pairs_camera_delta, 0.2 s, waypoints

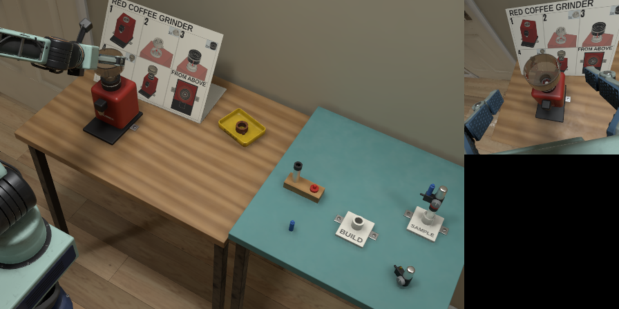R -375 -270 1627, 11 -13 99, 98 16 -9, 138. Base. Camera 2177, 4 -65 -76

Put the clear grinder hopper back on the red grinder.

done
